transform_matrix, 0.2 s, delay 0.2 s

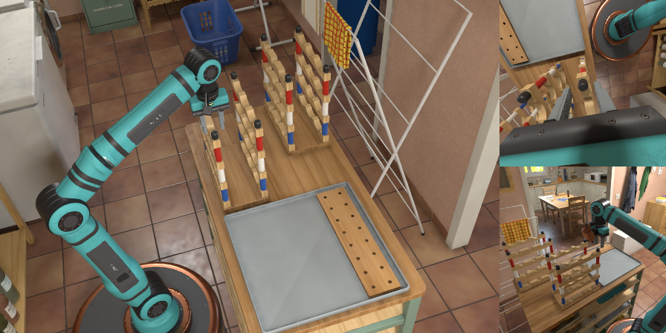R 357 227 1236, 0 0 -100, -95 -32 0, 42. Base. Camera 610 -987 2300, -9 70 -71, 100 4 -8
matrix: 0.324 -0.946 -0.001 0.357 -0.946 -0.324 -0.001 0.227 0.000 0.002 -1.000 1.236; gripper: 0.042
base: 0.000 0.000 0.000

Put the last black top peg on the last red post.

matrix: 0.324 -0.946 0.005 0.374 -0.946 -0.324 0.004 0.147 -0.002 -0.006 -1.000 1.256; gripper: 0.104
